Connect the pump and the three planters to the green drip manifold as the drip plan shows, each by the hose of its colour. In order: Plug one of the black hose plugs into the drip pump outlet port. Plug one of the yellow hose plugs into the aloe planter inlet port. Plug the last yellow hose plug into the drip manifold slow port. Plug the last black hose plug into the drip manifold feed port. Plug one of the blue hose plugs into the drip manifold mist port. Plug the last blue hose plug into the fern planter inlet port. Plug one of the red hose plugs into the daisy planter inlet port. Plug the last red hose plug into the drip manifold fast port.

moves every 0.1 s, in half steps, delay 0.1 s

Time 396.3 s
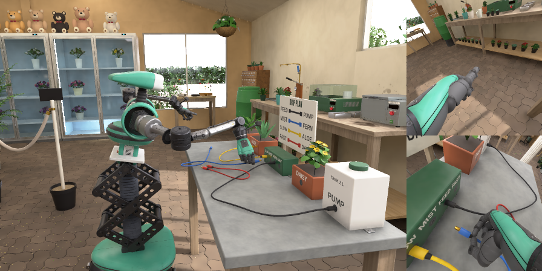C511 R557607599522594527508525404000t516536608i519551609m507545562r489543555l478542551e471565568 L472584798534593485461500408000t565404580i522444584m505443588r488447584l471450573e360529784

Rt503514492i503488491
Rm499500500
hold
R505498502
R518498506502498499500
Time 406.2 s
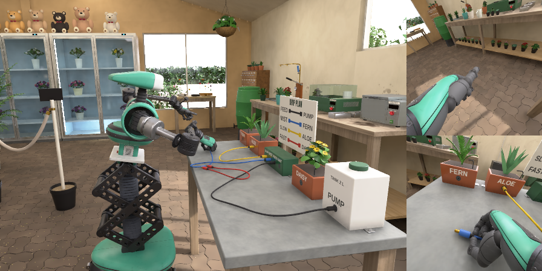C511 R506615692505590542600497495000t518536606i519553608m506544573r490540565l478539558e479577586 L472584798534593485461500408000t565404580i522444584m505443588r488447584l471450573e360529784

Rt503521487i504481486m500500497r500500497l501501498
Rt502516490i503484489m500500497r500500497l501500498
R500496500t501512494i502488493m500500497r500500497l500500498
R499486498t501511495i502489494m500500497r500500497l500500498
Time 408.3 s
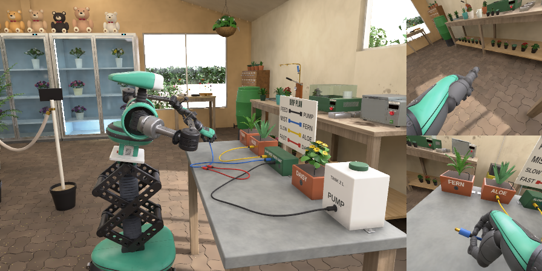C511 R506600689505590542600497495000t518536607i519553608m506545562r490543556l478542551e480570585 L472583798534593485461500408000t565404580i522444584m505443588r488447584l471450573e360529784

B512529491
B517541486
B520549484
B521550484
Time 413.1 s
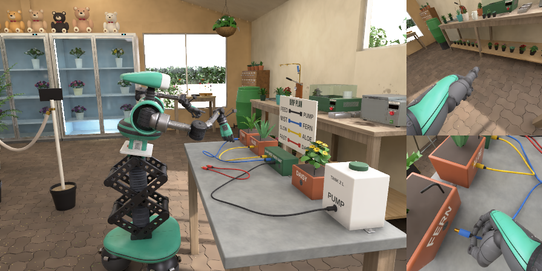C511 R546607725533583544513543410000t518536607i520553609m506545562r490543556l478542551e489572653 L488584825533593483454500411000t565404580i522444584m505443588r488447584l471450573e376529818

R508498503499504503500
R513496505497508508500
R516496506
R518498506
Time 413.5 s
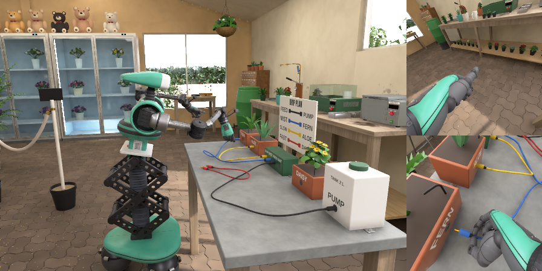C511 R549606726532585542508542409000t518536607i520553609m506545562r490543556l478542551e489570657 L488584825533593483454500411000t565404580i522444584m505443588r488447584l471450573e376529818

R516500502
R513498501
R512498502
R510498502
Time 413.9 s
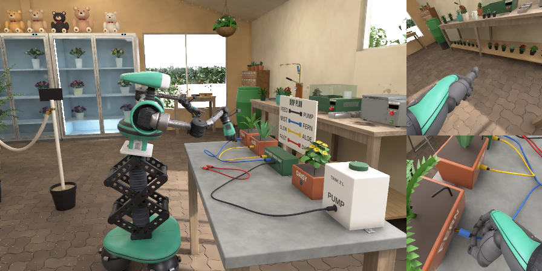C511 R552606726532585542508542409000t518536607i520553609m506545562r490543556l478542551e489569660 L488584825533593483454500411000t565404580i522444584m505443588r488447584l471450573e376529818

R510498502
R511498504
R512498503
R514498503t501514492i502486491
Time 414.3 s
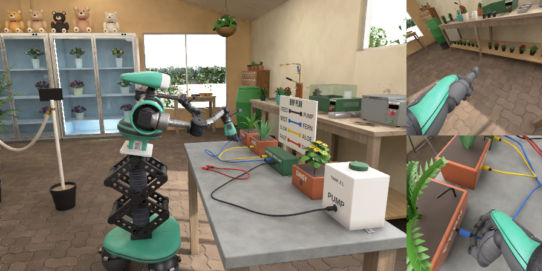C511 R553606727532585542508542409000t518536607i520553609m506545562r490543556l478542551e489568661 L488584825533593483454500411000t565404580i522444584m505443588r488447584l471450573e376529818

R516500502t502517490i503484489
R515500504t502519488i503482487
R517500504t503521486i504481485
R520500502t503522485i505479484
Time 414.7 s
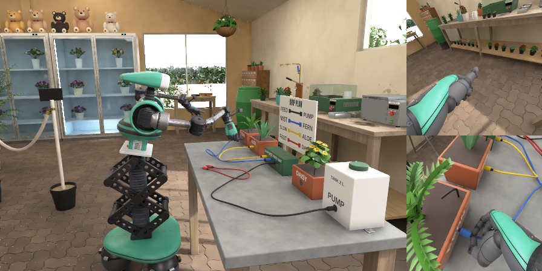C511 R554606728532585542508542409000t517537607i519553609m506545562r490543556l478542551e489567663 L488583825533593483454500411000t565404580i522444584m505443588r488447584l471450573e376529818

R524500501t503523484i505478482
R527500502t504523484e502480510
hold
hold
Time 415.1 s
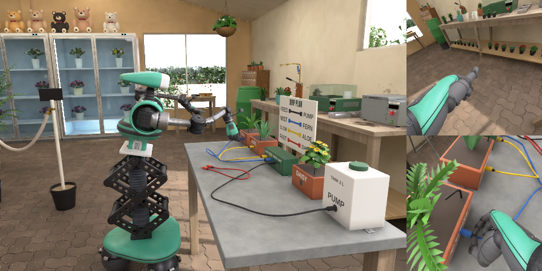C511 R556606728532585542508542409000t516537606i519553608m506545562r490543556l478542551e489565664 L487583825533593483454500411000t565404580i522444584m505443588r488447584l471450573e376529818

hold
hold
Re500484504
R517500504e504468500
Re506456499
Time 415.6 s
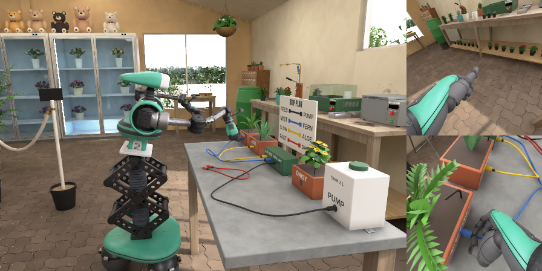C511 R556606728532585542508542409000t516537606i519554608m506545562r490543556l478542551e489563663 L487583825533593483454500411000t565404580i522444584m505443588r488447584l471450573e376529818

R517498504e504452500
R515498504e502450504
Re501450506
R516498506e496450511
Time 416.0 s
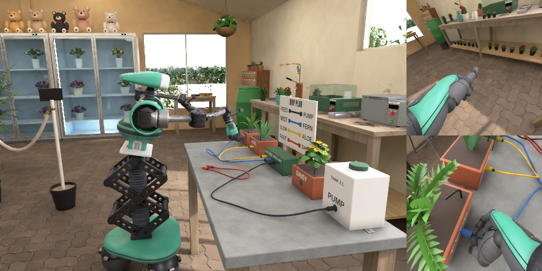C511 R556606727532585542508541409000t517537606i519554608m506545562r490543556l478542551e491554662 L488583824533593483454500411000t565404580i522444584m505443588r488447584l471450573e376529818

Re494452516
R516498506500498500500e492454517
R511498504t504519487i505480485m500500501r499500501e494464511
R502498504t502509495i502492493m500499505r499500503l500499501e498480501
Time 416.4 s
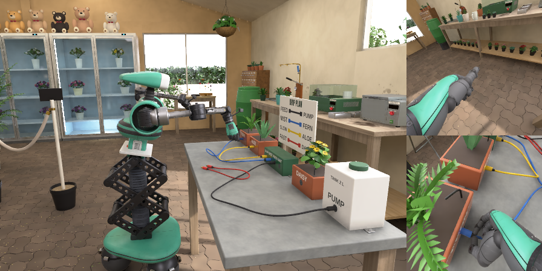C511 R556606727532585542508541409000t517538606i519554608m506545562r490543556l478542551e490545663 L487583824533593483454500411000t565404580i522444584m505443588r488447584l471450573e376529818

R497498503t501495499i499507498m500499509r500498507l500499504e499490498
Rt501490502i499512500m500499506r500498508l501498505e500498500
Rt501488503i499512501
Rt500493502i499509501m500500502r500499503l500500502
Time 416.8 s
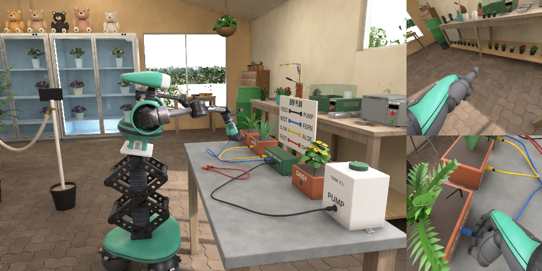C511 R556606728532585542508542409010t518529607i518565608m506544570r490541564l479540556e490544663 L488584825533593483454500411000t565404580i522444584m505443588r488447584l471450573e376529818

R493488499t500498499i500502500m500500504l500500502
R483472496i500499500r500500502
R468454496r500500501l500500502
R451438493e498454466
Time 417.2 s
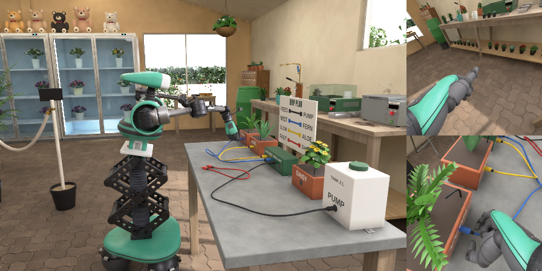C511 R553601727532585542508541409013t518527606i518567608m506544574r490540566l478540558e490540660 L488584825533593483454500411000t565404580i522444584m505443588r488447584l471450573e376529818

R438434492l501500501e495450459
R427436488501500502500e494452457
R431450491l501499501e488444468
R438466498501496502500e465404495
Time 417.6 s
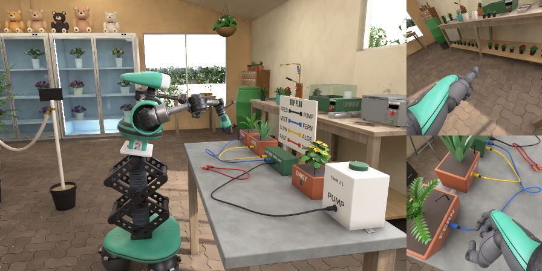C511 R539589725532585542508542410013t518527606i518567608m506544574r490540566l479539559e489529652 L488584825533593483454500411000t565404580i522444584m505443588r488447584l471450573e376529818

R447478499e438372522
R456480493498500501500e433388522
R457480490e442420518
R457484490e451440512
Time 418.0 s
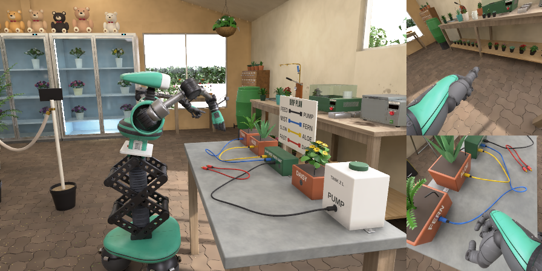C511 R530585724532585542509542410013t518527606i518567608m506544574r490540566l479539560e477508655 L488584825533593483454500411000t565404580i522444584m505443588r488447584l471450573e376529818

R471490493e467464510
R490496498501500502500e488488503
hold
hold
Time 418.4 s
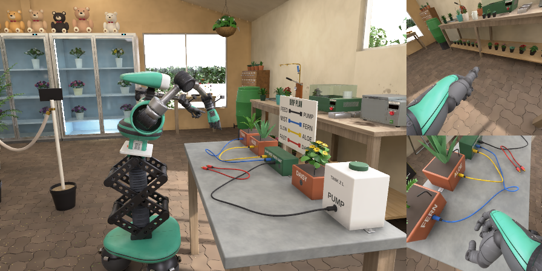C511 R526583723532585542508542410013t518527606i518567608m506544574r490540566l479539560e472503656 L488584825533593483454500411000t565404580i522444584m505443588r488447584l471450573e376529818

hold
B500495500
B500486500
B500476500
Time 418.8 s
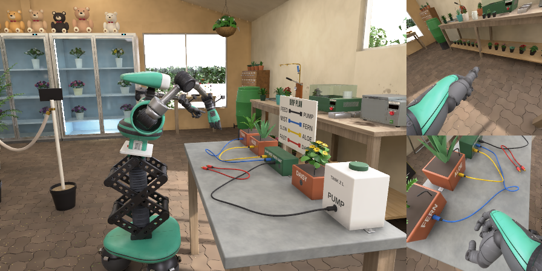C511 R526583723532585542508542409013t518527606i518567608m506544574r490540566l479539560e473503654 L488584824533593482454499411000t565404580i522444584m505443588r488447584l471450573e376529816

B500467500
B499458500
B499450501
B499443501
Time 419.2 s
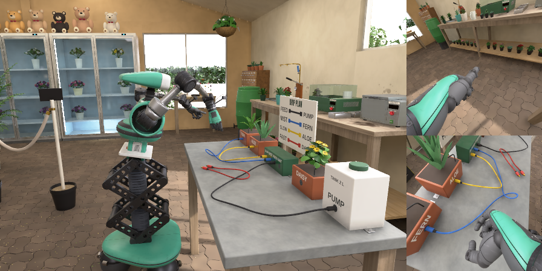C511 R528583705532585542508542410013t518527606i518567608m506544574r490540566l479539560e475503638 L490584806533593483454499411000t565404580i522444584m505443588r488447584l471450573e378529799

B499438500
B499434500
B500432500
B500431501
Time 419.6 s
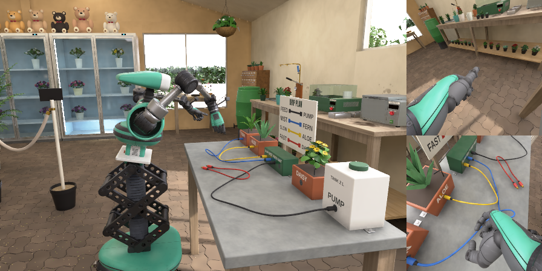C511 R531583682532585542508542410013t518527606i518567608m506544574r490540566l479539560e478503611 L493584783533593483455500411000t565404580i522444584m505443588r488447584l471450573e381529773

B499432500
B499434500
B499438500
B499444501
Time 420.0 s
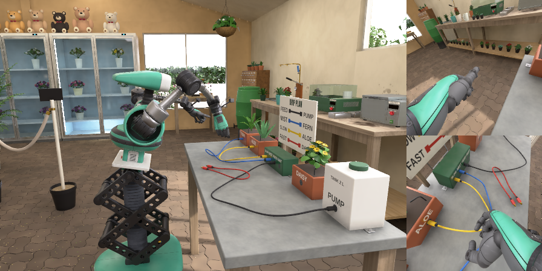C511 R535583651531585543509542410013t518527606i518567608m506544574r490540566l479539560e482503584 L497583752533593483455500411000t565404580i522444584m505443588r488447584l471450573e384529746

B499451500
B500459500
B500468500
B500477500
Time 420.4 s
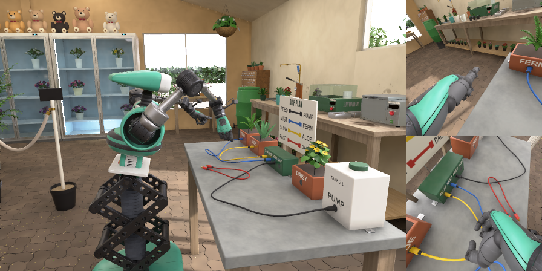C511 R537583635531585543509542410013t518527606i518567608m506544574r490540566l479539560e484503567 L499583736533593483455500411000t565404580i522444584m505443588r488447584l471450573e386529728

B500487500
hold
hold
hold
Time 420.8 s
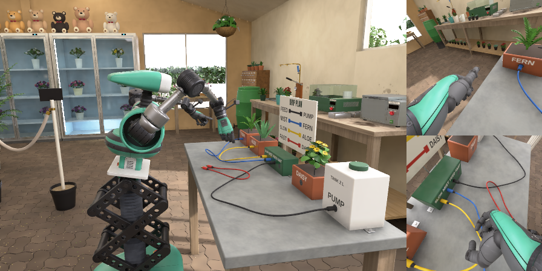C511 R538583630531585543509542410013t518527606i518567608m506544574r490540566l479539560e484503563 L499584731533593483455500411000t565404580i522444584m505443588r488447584l471450573e387529725

hold
hold
hold
hold
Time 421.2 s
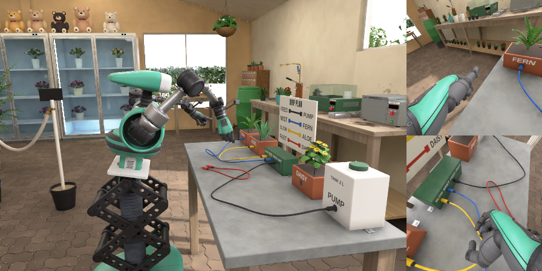C511 R538583630531585542509542410013t518527606i518567608m506544574r490540566l479539560e484503564 L499584732533593483455500411000t565404580i522444584m505443588r488447584l471450573e387529725

hold
R495502493499490498500e507504482
R492504486497478499500e515510463
R489506479497470497500e521516447
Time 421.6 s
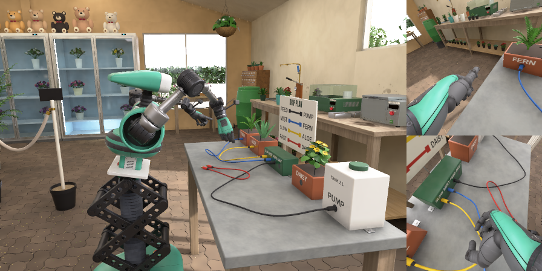C511 R537584630530585543513541410013t518527606i518567608m506544574r490540566l479539560e486504560 L499584732533593483455500411000t565404580i522444584m505443588r488447584l471450573e387529725

R486506478497464497500e524524440
R485506476496460495500e521524437
R485508476494460496500
R484506478496460495500
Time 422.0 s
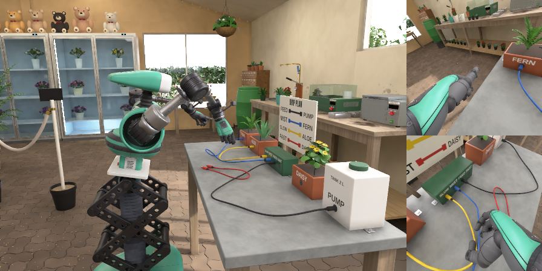C511 R533586625518586547540538416013t518527606i518567608m506544574r490540566l479539560e489508548 L499584732533593483455500411000t565404580i522444584m505443588r488447584l471450573e387529725

R484508478496460495500
R483508477496460495500
R483508477496462495500
R483508477498462494500
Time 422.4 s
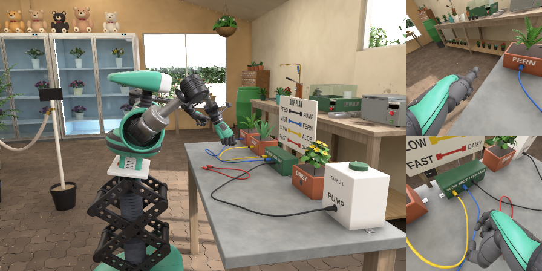C511 R530587621508587548561534428013t518527606i518567608m506544574r490540566l479539560e488509538 L499584732533593483455500411000t565404580i522444584m505443588r488447584l471450573e387529725

R486508478498460494500e489504455
R486508478498460494500
R484508478498460494500
R483510477498462494500
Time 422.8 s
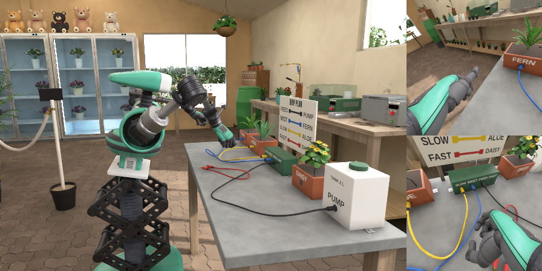C511 R526589616495588547582531451013t518527606i518567608m506544574r490540566l479539560e486510528 L499584732533593483455500411000t565404580i522444584m505443588r488447584l471450573e387529725

R485510476499462494500
R486510478499460494500e487516454
R484508478499460494500e486520452
R484508478499462494500e491536447
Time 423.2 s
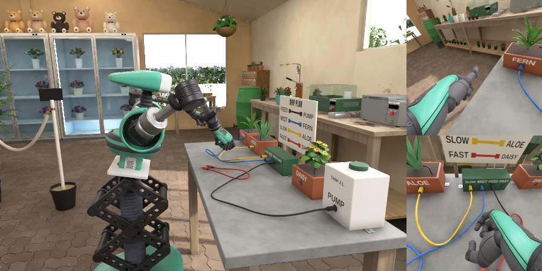C511 R522592611486589544593527476013t518527606i518567608m506544574r490540566l479539560e484514518 L499584732533593483455500411000t565404580i522444584m505443588r488447584l471450573e387529725

R486510478499462494500e492546447
R486512478501462493500
R486512478501460493500
R485512480501460493500
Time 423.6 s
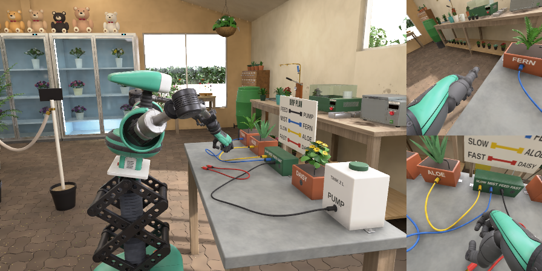C511 R519594607478589539597523504013t518527606i518567608m506544574r490540566l479539560e481523508 L499584732533593483455500411000t565404580i522444584m505443588r488447584l471450573e387529725

R485512480501460493500
R485514480502462495500e485546461
R487514480502462495500
R486516478502460495500
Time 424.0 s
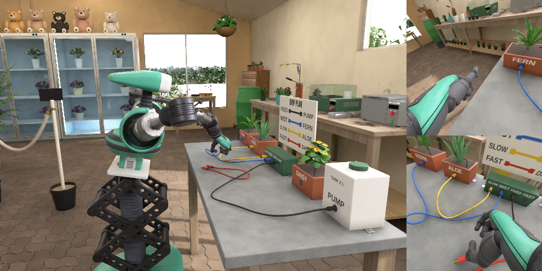C511 R515597603471590533593519531013t518527606i518567608m506544574r490540566l479539560e478531500 L499584732533593483455500411000t565404580i522444584m505443588r488447584l471450573e387529725

R487514480502460495500
R487514480502460495500
R488516481502460495500
R486518482505460496500
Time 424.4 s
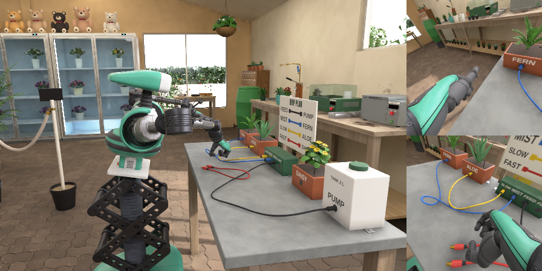C511 R512600599465590527583516554013t518527606i518567608m506544574r490540566l479539560e475536496 L499584732533593483455500411000t565404580i522444584m505443588r488447584l471450573e387529725

R485518480505462496500
R484520478503470497500
R485520480502478499500
R490514487
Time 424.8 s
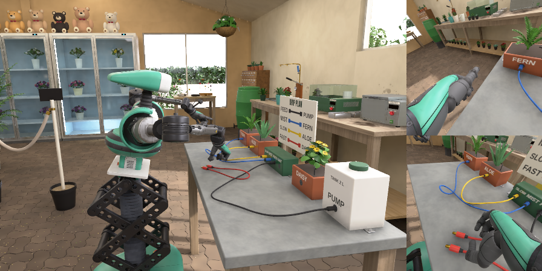C511 R508604594461590520566512574013t518527606i518567608m506544574r490540566l479539560e473541493 L499584732533593483455500411000t565404580i522444584m505443588r488447584l471450573e387529725

R496504495500496500500
hold
hold
R498510512
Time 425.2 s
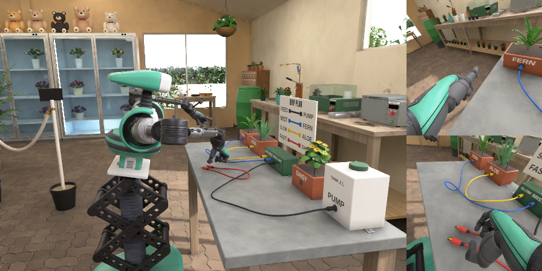C511 R508605594461590519565512575013t518527606i518567608m506544574r490540566l479539560e472542492 L499584732533593483455500411000t565404580i522444584m505443588r488447584l471450573e387529725

R497522523500498500500
R497530528e530492524
R497530523500498500500
R497526514
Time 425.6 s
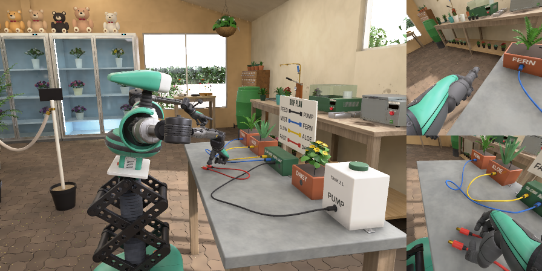C511 R507610598460590519564512576013t518527606i518567608m506544574r490540566l479539560e477541496 L499584732533593483455500411000t565404580i522444584m505443588r488447584l471450573e387529725

R497522508
R499520503
R500516500
hold
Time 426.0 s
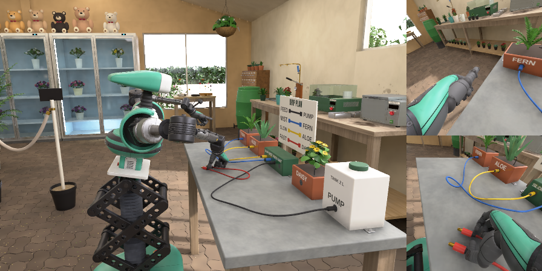C511 R507614599460590519564512576013t518527606i518567608m506544574r490540566l479539560e479542498 L499584732533593483455500411000t565404580i522444584m505443588r488447584l471450573e387529725

hold
hold
hold
Rt499500501
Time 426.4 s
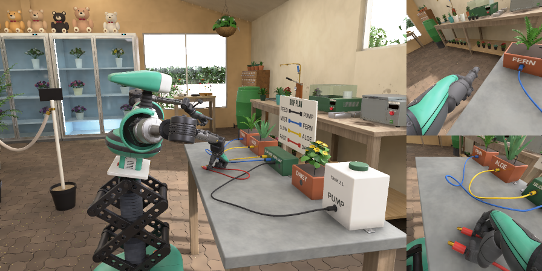C511 R507615600460590519564512576013t518527606i518567608m506544574r490540566l479539560e479542498 L499584732533593483455500411000t565404580i522444584m505443588r488447584l471450573e387529725

Ri499500500
Rt500505500i500495500
hold
Ri501495500
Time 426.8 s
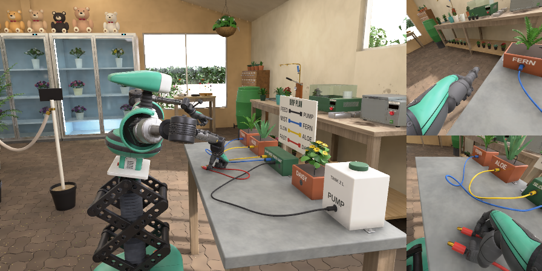C511 R507615599460590519564512576008t517530606i518563608m506544574r490540566l479539560e479542498 L499584732533593483455500411000t565404580i522444584m505443588r488447584l471450573e387529725

Rt500502500i500495500
Rt500502500i500495500
Rt500502500i501495500
Rt500503500i501495500
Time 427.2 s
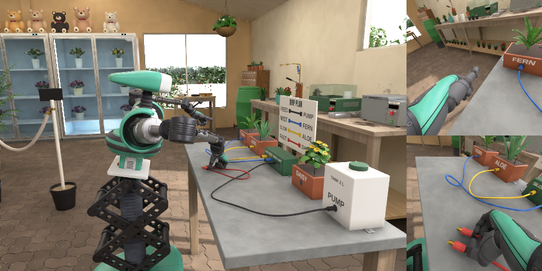C511 R507615599460590519564512576003t517532607i518558608m506544574r490540566l479539560e479542498 L499584732533593483455500411000t565404580i522444584m505443588r488447584l471450573e387529725

Rt500504500i501495500
Rt500504500i500495500
Rt500503498i500496498
R500500500500498500500t501512493i502488492m500500498r500500497l500500498
